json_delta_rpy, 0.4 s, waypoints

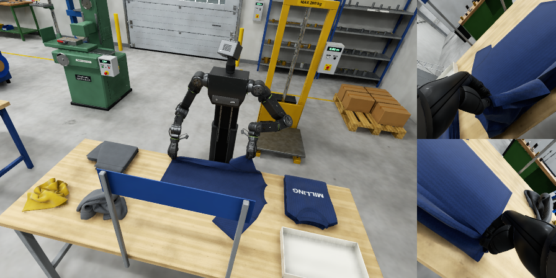R 426 -273 59, -21 0 -98, 98 1 -21, 1, tips 13 36 103, 14 50 105, 2 48 104, -11 43 102, -23 45 92. L 400 221 161, -9 0 -100, -100 -1 9, 0, tips 10 -41 101, 17 -46 105, 3 -48 105, -10 -42 103, -23 -44 92. Base. Camera 1644 151 1155, -80 -13 -58, -21 98 7

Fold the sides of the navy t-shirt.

{"right": {"position": {"x": -2.0, "y": -0.2, "z": 1.0}, "rotation": {"roll": 0.0, "pitch": -0.2, "yaw": 0.0}, "grip": 0.00, "thumb": {"thumb_x": 4.0, "thumb_y": 27.0, "thumb_z": -16.0}, "index": {"index_x": 2.6, "index_y": -18.5, "index_z": -7.8}, "middle": {"middle_x": 1.4, "middle_y": -7.0, "middle_z": -3.4}, "ring": {"ring_x": 0.1, "ring_y": 0.4, "ring_z": -0.2}, "little": {"little_x": 0.1, "little_y": 0.0, "little_z": 0.0}}, "left": {"position": {"x": -2.2, "y": 0.1, "z": 1.0}, "rotation": {"roll": 0.0, "pitch": -0.2, "yaw": 0.0}, "thumb": {"thumb_x": 7.2, "thumb_y": -20.7, "thumb_z": -12.5}, "index": {"index_x": -0.5, "index_y": 17.1, "index_z": -8.1}, "middle": {"middle_x": 1.1, "middle_y": 9.3, "middle_z": -4.3}, "ring": {"ring_x": 0.0, "ring_y": 0.2, "ring_z": -0.1}}, "base": {"forward": -0.2, "left": 0.0, "turn_left": 0.0}}
